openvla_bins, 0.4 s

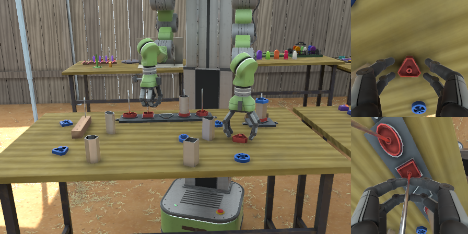R -105 -44 1496, 4 96 27, 46 -26 85, 1, tips 18 -10 131, 18 7 131, -18 7 130, -18 -6 131. L 243 62 1257, 2 95 31, 93 10 -35, 64, tips 18 40 147, 18 -40 147, -18 -40 146, -18 40 147. Base. Camera 478, -2 -95 -31

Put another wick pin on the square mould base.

128 136 131 128 128 128 1 128 128 128 128 128 128 128 128 128 128 128 128 128 132 129 128 128 128 129 128 128 128 128 128 128 128 128 128 128 128 128 128 128 128
